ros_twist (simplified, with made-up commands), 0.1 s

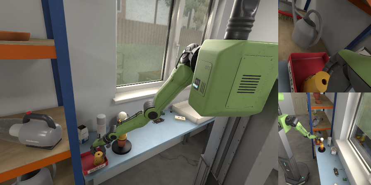R 533 -316 68, 1 0 -100, 94 -34 1, 56, tips 16 10 125, 21 82 126, 4 81 125, -12 76 122. Base. Camera 392 416 812, -13 -92 -36, -99 11 7

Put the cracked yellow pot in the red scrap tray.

twist: {linear: {x: -0.014, y: -0.009, z: 0.149}, angular: {x: -0.01, y: 0.01, z: -0.09}}
gripper: {position: 0.064}
thumb: {thumb_x: 0.000, thumb_y: 0.009, thumb_z: 0.000}
index: {index_x: 0.000, index_y: 0.000, index_z: 0.000}
middle: {middle_x: 0.000, middle_y: 0.000, middle_z: 0.000}
ring: {ring_x: 0.000, ring_y: 0.000, ring_z: 0.000}
cmd_vel: {linear: {x: 0.000, y: 0.000}, angular: {z: 0.00}}
